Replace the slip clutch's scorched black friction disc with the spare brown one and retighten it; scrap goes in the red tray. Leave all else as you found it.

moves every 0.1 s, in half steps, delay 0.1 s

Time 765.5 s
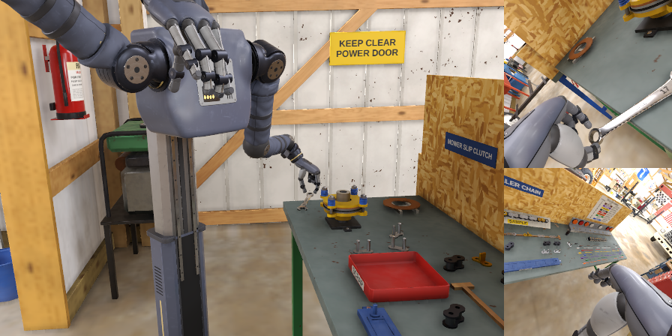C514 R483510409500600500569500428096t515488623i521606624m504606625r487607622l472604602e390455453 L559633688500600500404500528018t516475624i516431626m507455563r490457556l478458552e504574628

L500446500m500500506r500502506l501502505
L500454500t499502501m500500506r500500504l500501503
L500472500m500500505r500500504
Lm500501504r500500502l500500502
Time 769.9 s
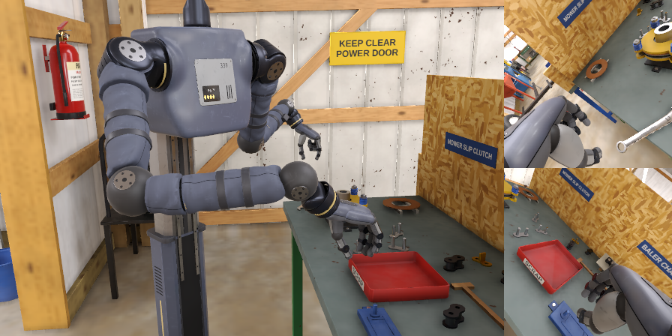C514 R554598462518598509591480537018t515530625i521563625m504563626r488564622l473566609e445560450 L559599688500600500404500528024t515481625i515426626m507457574r490460566l479461560e499570633

R506500507
hold
hold
B501500500
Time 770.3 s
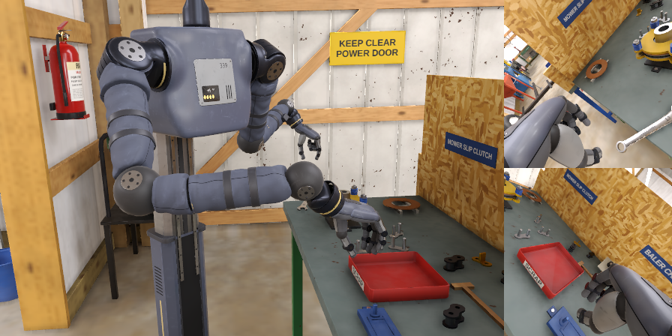C514 R556599464519598508589479540018t515530625i521563625m504563626r488564622l473566609e448560451 L559598688500600500404500528024t515481625i515426626m507457574r490460566l479461560e499570633

B510500500
B524500501
B536501507
B539501513
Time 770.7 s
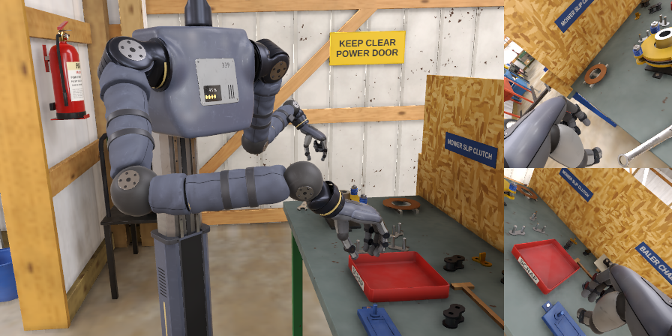C514 R557598458520598507590479537018t515530625i521563625m504563625r488564622l473566609e448560448 L566599681501600500405501531024t515481625i515426626m507457574r490460566l479461560e505570628

B532501512
B516501511
B502501515
B495501517
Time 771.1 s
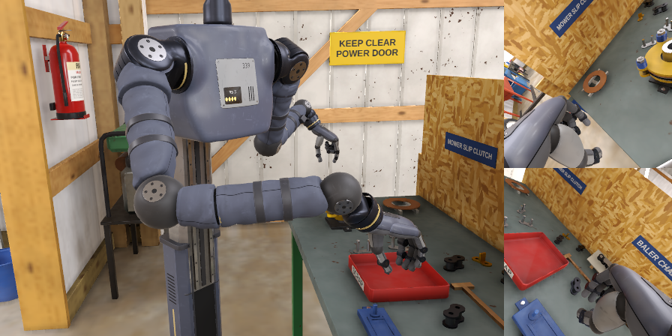C514 R570600448518598509590479539018t515530625i521563625m504563626r488564622l473566609e459560438 L574598672499600501404499529024t515481625i515426626m507457574r490460566l479461560e512570619

B492501522
R500498500 L498500500 B490501532
L507498492 B488501543
R507504494 L505498495 B486501554
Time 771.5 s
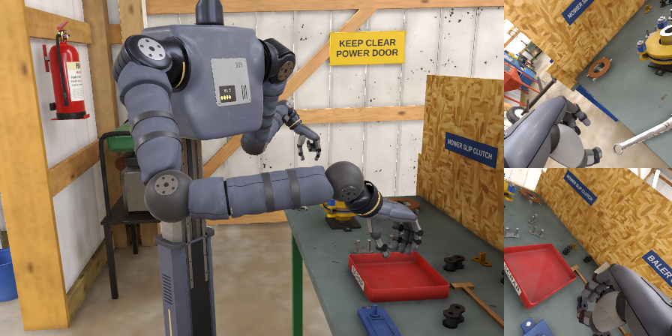C514 R572598462519598509586479546018t515530625i521563625m504563625r488564622l473566609e466560439 L558599685500600500402500521024t515481625i515426626m507457574r490460566l479461560e504570624

L496500503 B484501562
R494494509 B482500569
R495496507 L493502506 B480500574
B480500577
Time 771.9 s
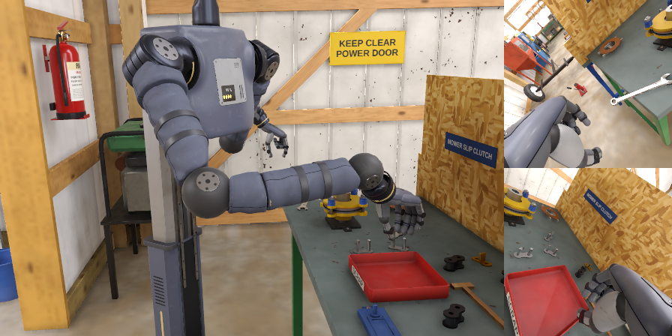C514 R583598490516598513574479563018t515530625i521563625m504563626r488564622l473566609e481560445 L521599705500600500400500500024t515481625i515426626m507457574r490460566l479461560e483570634

B480500577
B480500577
B481500574
B482500570
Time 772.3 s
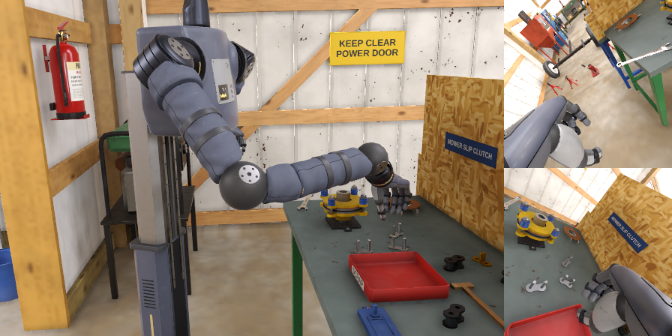C514 R586599523512598517558479579018t515530625i521563625m504563626r488564622l473566609e497560456 L477598718500600500403500477024t515481625i515426626m507457574r490460566l479461560e456570640

B484500564
B486500556
B488500546
B491500535
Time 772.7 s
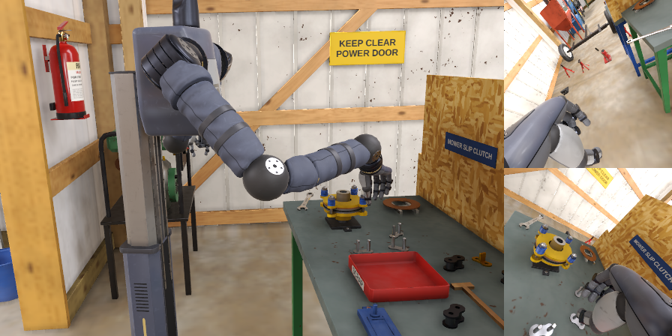C514 R583598550509598519542479588018t515530625i521563625m504563625r488564622l473566609e509560467 L440599721500600500409500459024t515481625i515426626m507457574r490460566l479461560e433570640

R501500496 L504498499 B494501524
B497501512
L504500501
R502502498 L504500499
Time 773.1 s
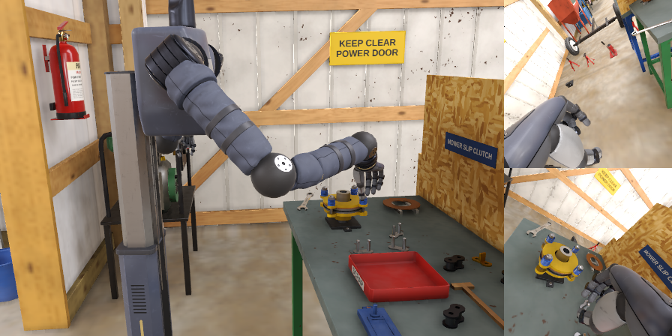C514 R581598558508598519537479591018t515530625i521563625m504563625r488564622l473566609e513560473 L428598720500600500411500454024t515481625i515426626m507457574r490460566l479461560e423570639

hold
hold
hold
hold
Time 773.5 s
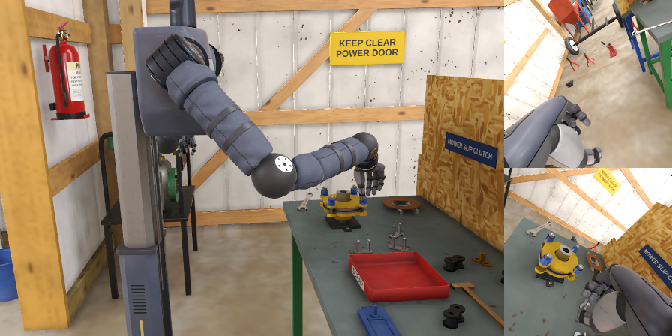C514 R581599557508598519537479591018t515530625i521563625m504563626r488564622l473566609e512560472 L428598720500600500411500454024t515481625i515426626m507457574r490460566l479461560e423570639

hold
hold
B500500500
Lt500504500i500494501m499499505r500500501
Lt500514501i500484501m499496522r500501515l501503506
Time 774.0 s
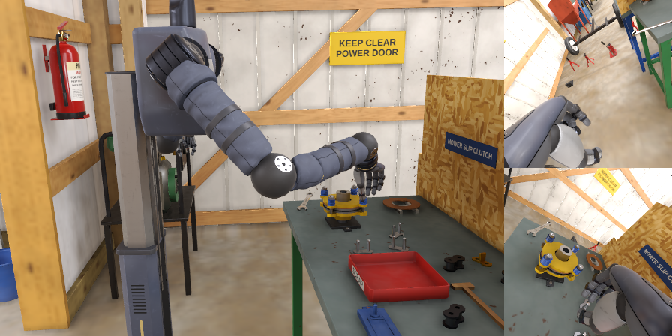C514 R581599557508598519537479590018t515530625i521563625m504563625r488564622l473566609e512560472 L428599720500600500411500454024t515481625i515426626m507457574r490460566l479461560e423570639

Lt500524500i502478500m497474544r498490540l500499528
Lt501524499i504479499m497451544r495456553l496474546
Lt500519497i506483497m498442527r496441539l492439537
Lm501460508r499449516l493439515
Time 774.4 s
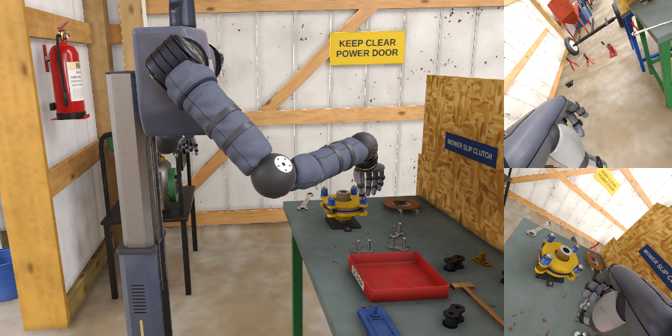C514 R581599557508598519537479591018t515530625i521563625m504563626r488564622l473566609e512560472 L428599720500600500411500454068t515502625i517404626m503435617r488450607l479460589e423570639

Lm501481500r502474501l497463497
Lr501486498l500485494
Ll500494497
Lr500495499
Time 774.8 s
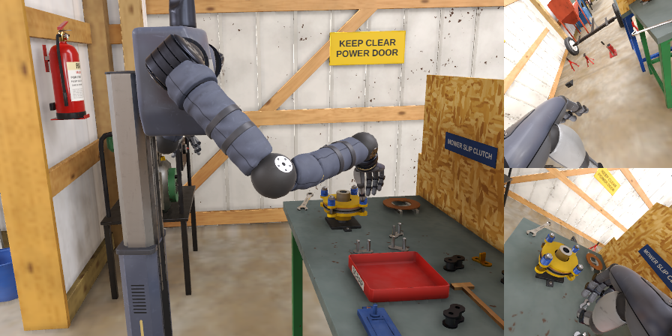C514 R581599557508598519537479591018t515530625i521563625m504563626r488564622l473566609e512560472 L428599720500600500411500454096t515512623i521398626m504395625r487400623l472401605e423570639

hold
hold
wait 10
R501520504 L519494512505508503500t500494501i500499500m500503500r500503500l500502501
R502540508500498500500 L538488525510516508500t500485501i500508500m500511500r500511500l500508504
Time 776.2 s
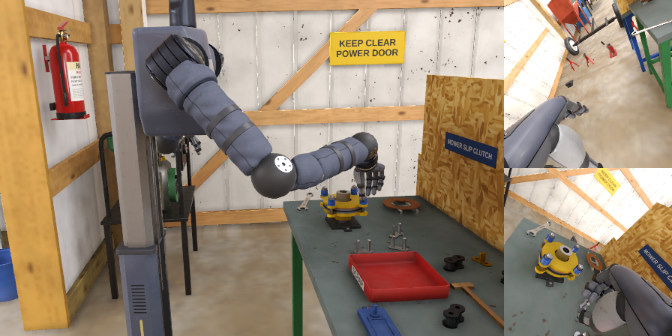C514 R581599557508598519537479591018t515530625i521563625m504563625r488564622l473566609e512560472 L428599720500600500411500454096t515512623i521398626m504394625r487393622l472396602e423570639

R500548510 L557484537515522513500t500485501i500509500m500512500r500512500l500508504
R502542508 L566482543519526514500t500487500i500510499m500512500r500511500
R501526504 L571478546521528514500t500488500i500509499m500512500r500512500l500506503
L570480543521528514500t500487500i500511500m500512500r500512500l500512503
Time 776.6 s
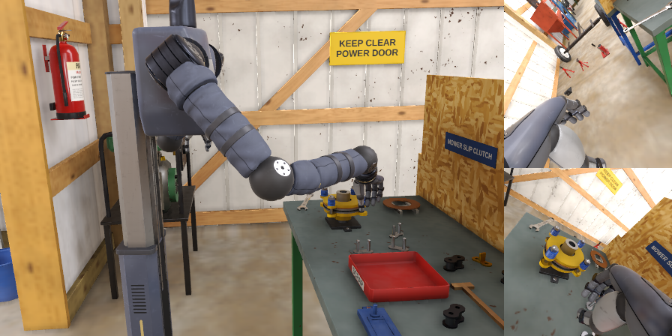C514 R582608559508598519536479591018t515530625i521563625m504563625r488564622l473566609e511563476 L441595729491599514404496471071t515495624i521409625m504408625r488407622l472404606e426569644

L571482538521528514500t500486500i500513500m500512500r500512500l500518502
L572486534521528514500t500488500i500512500m500512500r500512500e524498528
R500500500 L576490529521528514500t500491500i500512500m500512500r500512500l500511500e527502523
L577494527523528514500t500493500i500510500m500511500r500512500
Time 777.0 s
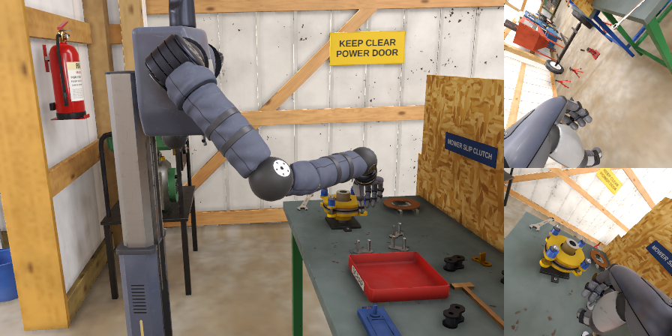C514 R581608559508598519536479591018t515530625i521563625m504563625r488564622l473566609e511563476 L455591738486595529401489488044t515481624i521423625m504421625r488420622l472421609e430568651

L578496522523528512500t501495499i500504500m500501500r500506500l500505500
L577500517521528512500t501500500i500503500m500502500
L575500515523528512500t500496499i500504499m500502499r500502500l500503500
L574502511525528511500t501485496i500510498m500507499
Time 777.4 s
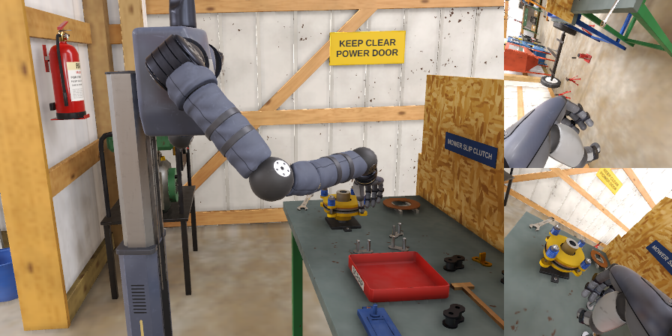C514 R582609559508598519536479591018t515530625i521563625m504563625r488564622l473566609e511563476 L474590744485585550403478509029t516475624i521431625m504429625r488431622l472428609e435568655

L573502509524528509500t500498500i500501500m500501500
L573502505522528510500t501491498i500505499m500503500
L572504501522528510500t499508502i500495501m500499501e519504504
L571504499524528509500e519506502
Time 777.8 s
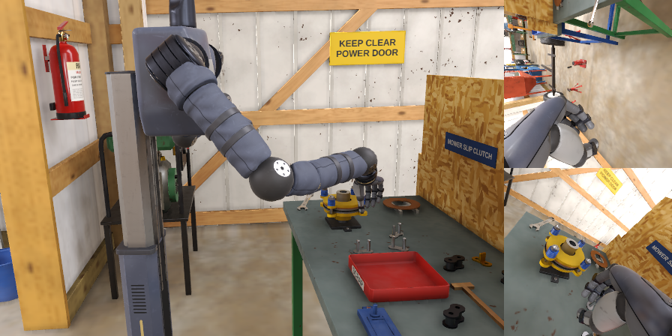C514 R582609559508598519536479591018t515530625i521563625m504563626r488564622l473566609e511563476 L491590746491574567409467524016t516466623i521437624m504433625r488432622l472430609e438568657

L571504495524528509500e515504503
L568504492522530510500e513502503
L566504492522530510500
L563504491524528507500
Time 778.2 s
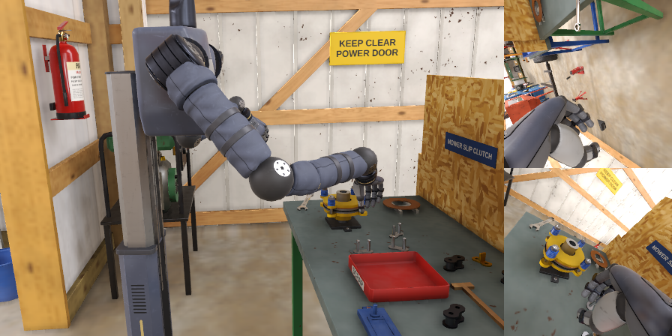C514 R582609559508598519536479591018t515530625i521563625m504563626r488564622l473566609e511563476 L506591746502560580418455536025t515473624i521433625m504433625r488433622l472430609e442569658

L561506487524528507500
L556506486524530507500
L554504485524530505500
L553506481522530506500
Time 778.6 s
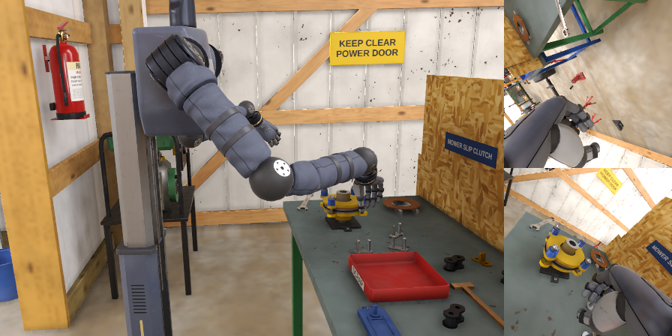C514 R582609559508598519536479591018t515530625i521563625m504563625r488564622l473566609e511563476 L520592744518545588430443543025t515473624i521433625m504433625r488433622l472430609e443569659

L552506477522530508500e504500501
L552506477524530507500
L552506473524530505500
L547506472522530506500
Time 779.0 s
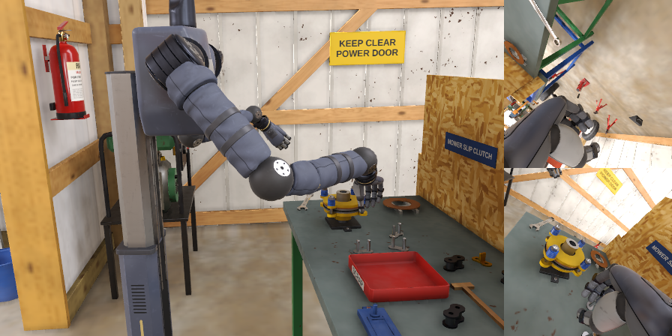C514 R582609559508598519536479591018t515530625i521563625m504563626r488564622l473566609e511563476 L533592739536531588444431546025t515473624i521433625m504433625r488433622l472430609e444569659

L543508471522530506500
L539510471522532506500
L535510470522532506500e492490512
L533512471521532504500e492490512
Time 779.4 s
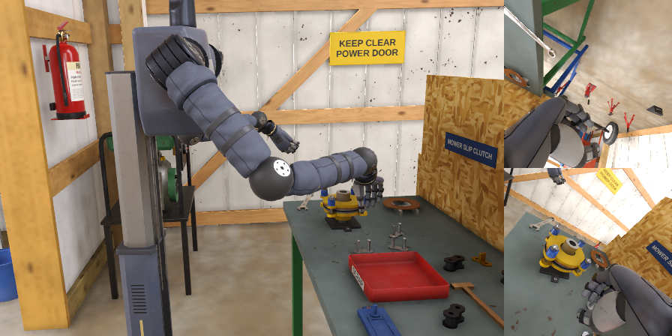C514 R582609559508598519536479591018t515530625i521563625m504563625r488564622l473566609e511563476 L543594732555518582458421545025t515473624i521433625m504433625r488433622l472430609e443567661

L530514467519532504500e491486514
L526516466520532506500
L523518465522532506500
L521522465521532504500e489466533
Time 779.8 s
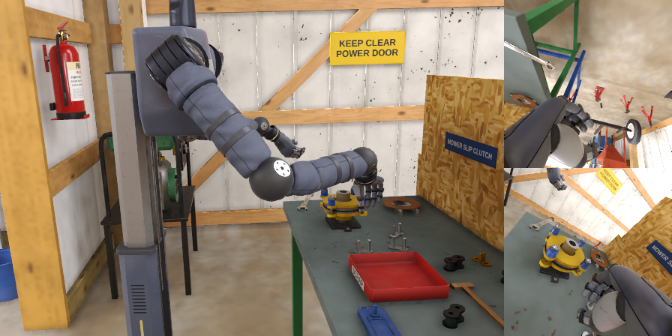C514 R582609559508598519536479591018t515530625i521563625m504563625r488564622l473566609e511563476 L549596725570510570470414542025t515473624i521433625m504433625r488433622l472430609e441564664

L521524463519532504500e490446551
L517528462518532507500e497432562
L514530460518534507500e510424565
L512534459517536505500e524420565
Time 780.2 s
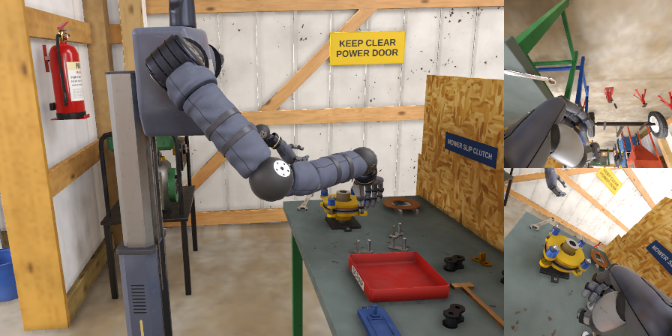C514 R582609559508598519536479591018t515530625i521563625m504563626r488564622l473566609e511563476 L555602715587503550484407532025t515473624i521433625m504433625r488433622l472430609e439554674

L506538462515534505500e537424558
L503538465516534507500
L499542467516534507500
L496544470515534505500
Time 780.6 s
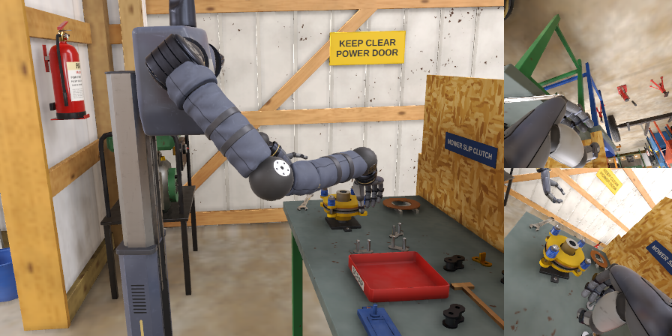C514 R582609559508598519536479591018t515530625i521563625m504563626r488564622l473566609e511563476 L557611706597502526495403523025t515473624i521433625m504433625r488433622l472430609e446539686

L490548473515536505500
L489552476516536507500
L484558475516536507500
L482562471514536507500
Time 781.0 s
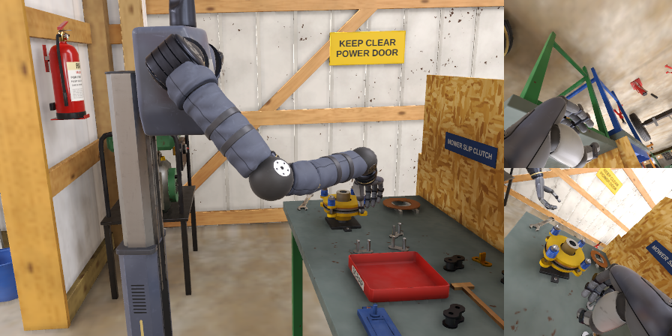C514 R582609559508598519536479591018t515530625i521563625m504563625r488564622l473566609e511563476 L555622700600503500503401511025t515473624i521433625m504433625r488433622l472430609e458533691

L482562471512534510500
L484560471512532510500
L486550474509528506500
L492538481507522505500
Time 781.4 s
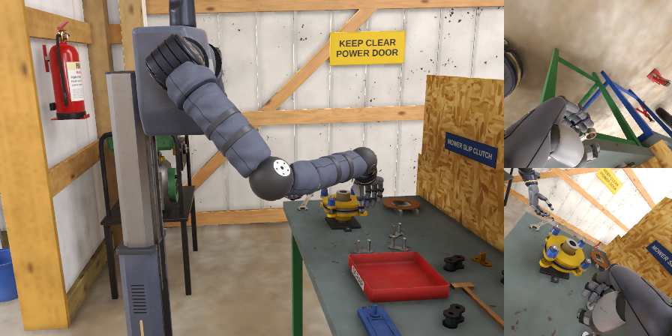C514 R582609559508598519536479591018t515530625i521563625m504563626r488564622l473566609e511563476 L551635693596510475510401500025t515473624i521433625m504433625r488433622l472430609e466538689

L496520491505512503500
hold
hold
hold
L517502492
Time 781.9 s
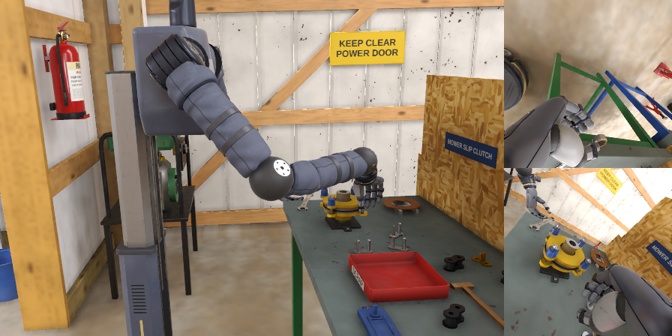C514 R582609559508598519536479591018t515530625i521563625m504563625r488564622l473566609e511563476 L550639691594512468512401496025t515473624i521433625m504433625r488433622l472430609e468541687

L534504485
L539506484
L532504489
L519502494
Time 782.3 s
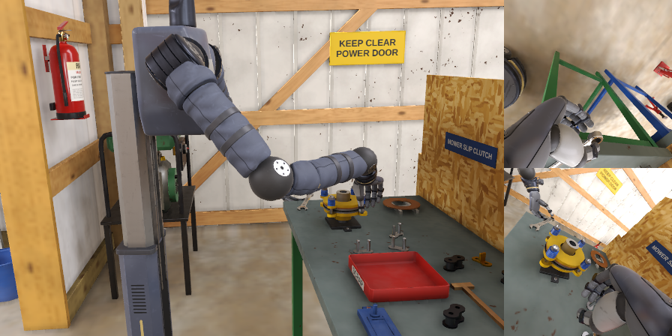C514 R582609559508598519536479591018t515530625i521563625m504563625r488564622l473566609e511563476 L556640688594512468512401496025t515473624i521433625m504433625r488433622l472430609e471543686

hold
hold
hold
Lt500497500i500503500m500505500r500505500l500505500
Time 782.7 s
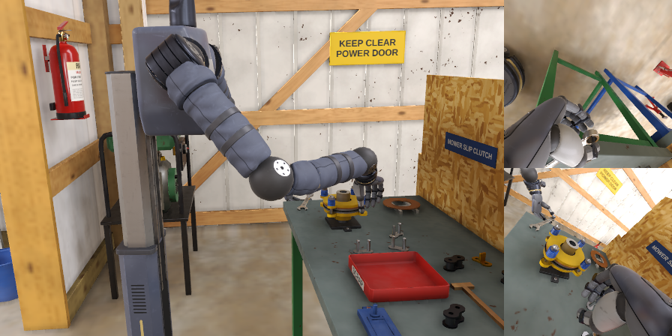C514 R582609559508598519536479591018t515530625i521563625m504563625r488564622l473566609e511563476 L558640687594512468512401496025t515473624i521433625m504433625r488433622l472430609e473544685

Lt500496500i500504500
Lt500496500i500504500m500506499r500506500l501506500
Lt500496500i500504500m500506499r500506500l501506500
Li500504500m500505500r500505500l500506500
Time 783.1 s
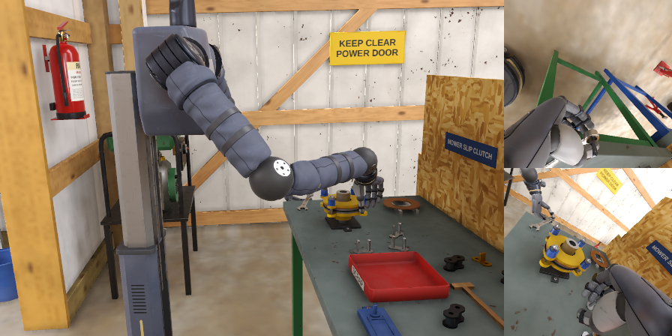C514 R582609559508598519536479591018t515530625i521563625m504563626r488564622l473566609e511563476 L558640687594512468512401496018t515470624i521436625m504438625r488437622l472435609e473544685

Lt500497500i500504500m500504500r500506500l500506500
Lt500497500i500505500m500504500r500506500l500506500
Lt500496500i500505500m500505500r500506500l500506500
Lt500496500i500505500l500505500
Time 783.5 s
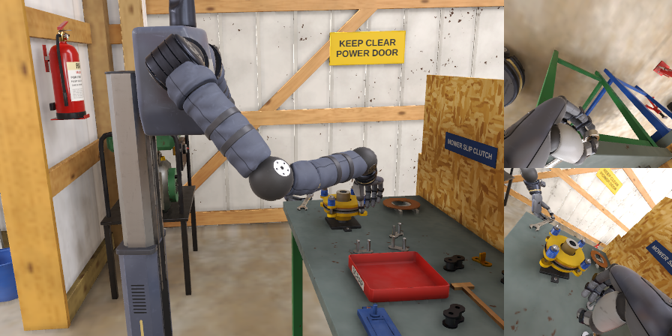C514 R582609559508598519536479591018t515530625i521563625m504563625r488564622l473566609e511563476 L558640687594512468512401496009t515467624i521441625m504443625r488445622l472442609e473544685

Lt500496500i500505500m501500500
Li500505500m500499499
Lt500494498i500502499m500503499r500503499l500502500
Lt502483494i499508496m500507498
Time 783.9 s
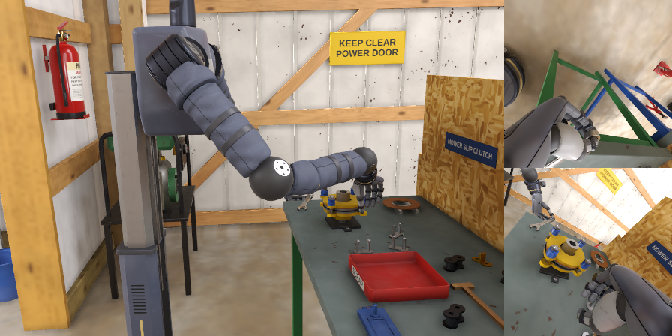C514 R582609559508598519536479591018t515530625i521563625m504563625r488564622l473566609e511563476 L558640688594512468512401496004t515464625i521446626m504445626r487448622l472447610e473544685

Lt502479491i499510495m500508497r501504498
Lt502479491i499510495r501505498
Lt502478491m501508496
Lt502476489i500510495m501509495
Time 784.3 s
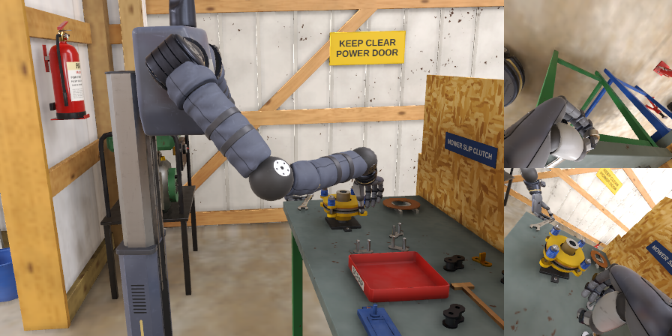C514 R582609559508598519536479591018t515530625i521563625m504563625r488564622l473566609e511563476 L558640687594512468512401496000t516461624i520448624m504446626r487448622l472449610e473544685

Lt503473487i500512495m501510495r501506497
Li500511495
Lt502474487l500495500
hold
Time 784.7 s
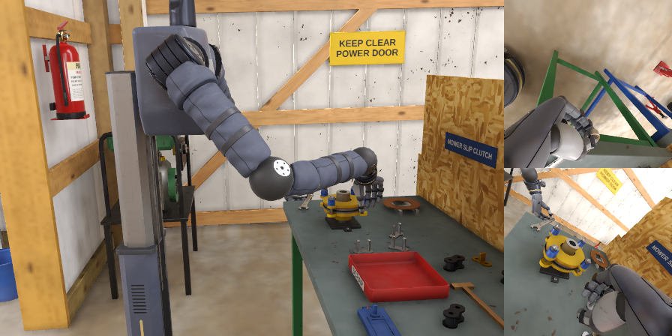C514 R582609559508598519536479591018t515530625i521563625m504563625r488564622l473566609e511563476 L558640687594512468512401496000t516461623i520449624m504446625r487449622l472449610e473544685

Ll500495500
Ll500493500
Ll500493500
Ll500492500
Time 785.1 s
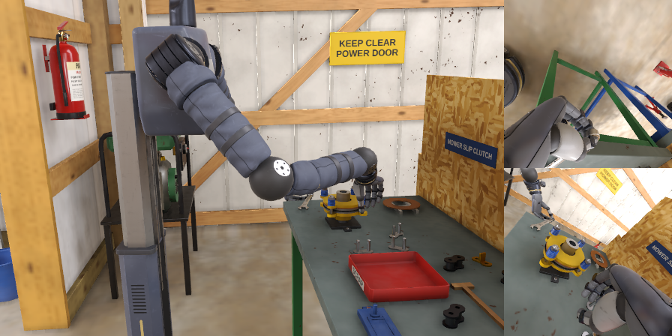C514 R582609559508598519536479591018t515530625i521563625m504563625r488564622l473566609e511563476 L558640687594512468512401496000t516461623i520449624m504446625r487449622l472444609e473544685

Ll500491500
hold
hold
hold
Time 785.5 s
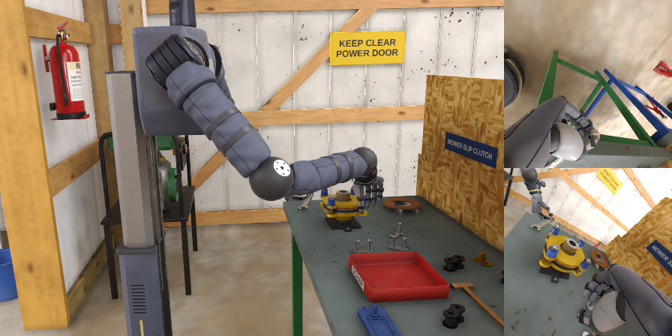C514 R582609559508598519536479591018t515530625i521563625m504563626r488564622l473566609e511563476 L558640687594512468512401496000t516461623i520449624m504446625r487449622l472433610e473544685

L500480500
L502458498
L509436496500502502500
L514420491500506502500
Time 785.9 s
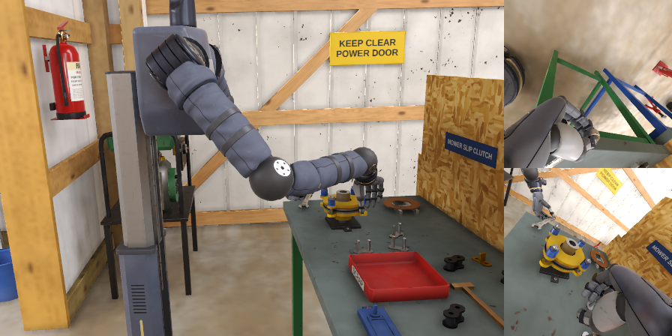C514 R582609559508598519536479591018t515530625i521563625m504563625r488564622l473566609e511563476 L559636687594512469512401496000t516461623i520449624m504446626r487448622l472431609e472540687

L524410487500508500500
L529408482500510500500
L534410479500512500500
L540416475498514500500
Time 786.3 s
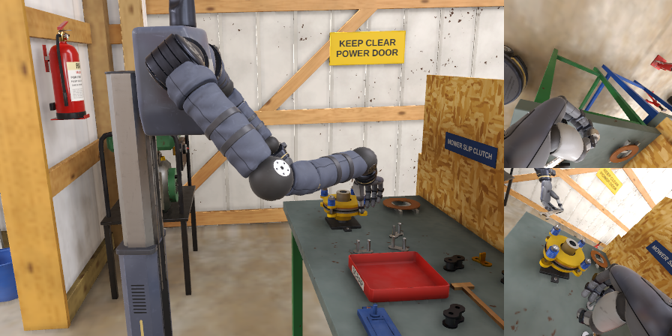C514 R582609559508598519536479591018t515530625i521563625m504563626r488564622l473566609e511563476 L563617684592514464512401494000t516461623i520449624m504446626r487448622l472431609e472524693

L554438466498520500500
L569462457500526500500
L577484449500528500500
L580496444498528500500
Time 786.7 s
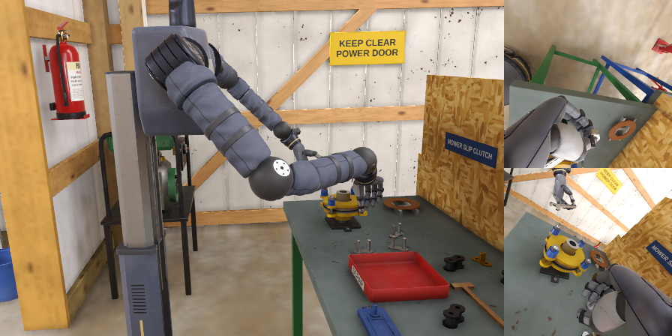C514 R581608559508598519536479591018t515530625i521563625m504563625r488564622l473566609e511563476 L573604678587514453512401493000t516461623i520449624m504446626r487448622l472431609e478518694

L578502443498528500500
L572504444500526500500
L556504454500520500500
L538502468500514500500
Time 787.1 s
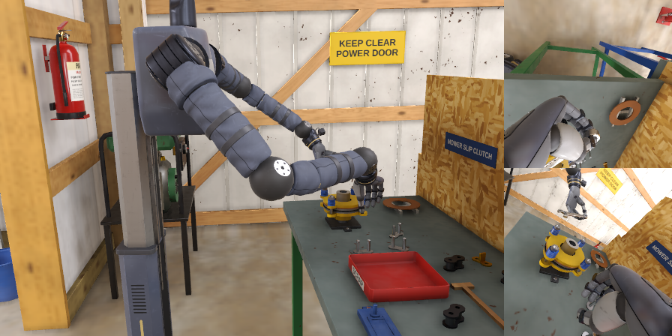C514 R582609559508598519536479591018t515530625i521563625m504563626r488564622l473566609e511563476 L591604664573513434510401491000t516461623i520449624m504446626r487448622l472431609e491527688

L519498484
L505498495498502500500
hold
hold
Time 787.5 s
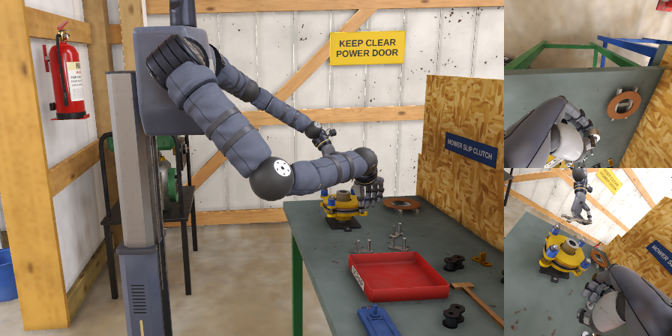C514 R582609559508598519536479591018t515530625i521563625m504563626r488564622l473566609e511563476 L596604659569514429509401490000t516461623i520449624m504446626r487448622l472431609e497530685

L495518495498496502500
L492536489498494502500
L491538486
L493530485498496500500
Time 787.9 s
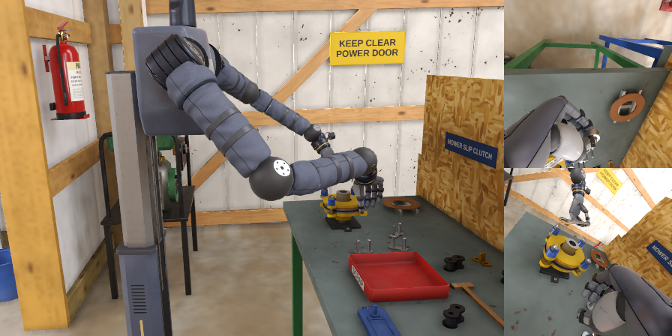C514 R582609559508598519536479591018t515530625i521563625m504563625r488564622l473566609e511563476 L595607659570514430510401491000t516461623i520449624m504446626r487448622l472431609e497532684

L490518482
L488508480
L490500480
L490498482
